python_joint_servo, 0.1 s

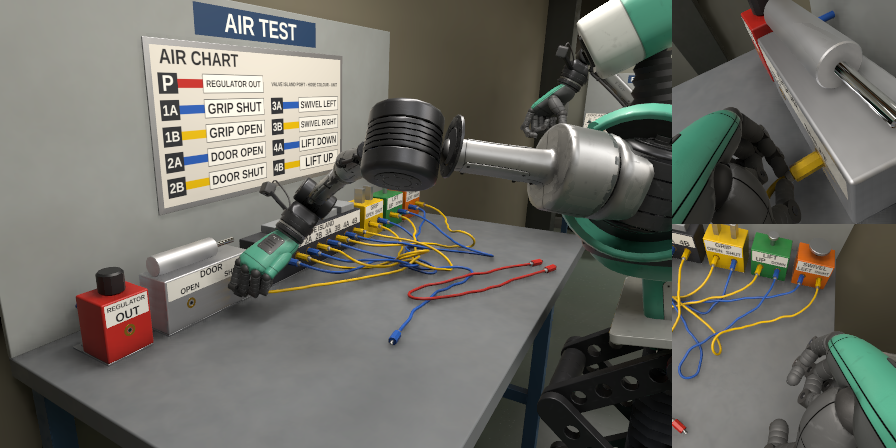R joints 141 109 -85 116 -74 108 -143, 306 -423 284, -18 40 -90, 93 -21 -29, 20, tips 16 22 106, 17 72 108, 6 43 74, -10 40 66, -22 40 59. L joints 114 35 -126 80 -114 80 -36, 650 308 31, 33 1 -94, -5 -100 -2, 0, tips 17 -36 105, 19 -52 107, 7 -44 67, -10 -40 59, -21 -40 54. Torso joints 196. Base. Camera 36 917 404, 54 -80 -27, -83 -56 0
right.servo_j([2.469, 1.897, -1.487, 2.031, -1.292, 1.887, -2.496])
right.gripper.move(0.020)
right.move_thumb(0.016, 0.022, 0.106)
right.move_index(0.017, 0.072, 0.108)
right.move_middle(0.006, 0.043, 0.074)
right.move_ring(-0.010, 0.040, 0.066)
right.move_little(-0.022, 0.040, 0.059)
left.servo_j([1.996, 0.602, -2.192, 1.393, -1.994, 1.396, -0.623])
left.gripper.move(0.000)
left.move_thumb(0.017, -0.036, 0.105)
left.move_index(0.019, -0.052, 0.107)
left.move_middle(0.007, -0.044, 0.067)
left.move_ring(-0.010, -0.040, 0.059)
left.move_little(-0.021, -0.040, 0.054)
torso.move(0.196)
base.move(0.000, 0.000, 0.000)

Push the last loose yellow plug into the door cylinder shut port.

right.servo_j([2.465, 1.889, -1.493, 2.025, -1.295, 1.881, -2.496])
right.gripper.move(0.021)
right.move_index(0.016, 0.072, 0.108)
right.move_middle(0.006, 0.044, 0.074)
right.move_little(-0.021, 0.039, 0.059)
left.servo_j([1.985, 0.583, -2.185, 1.349, -1.988, 1.382, -0.648])
left.move_thumb(0.021, -0.060, 0.090)
left.move_index(0.024, -0.030, 0.090)
left.move_middle(0.007, -0.044, 0.064)
left.move_ring(-0.010, -0.041, 0.058)
left.move_little(-0.021, -0.040, 0.052)
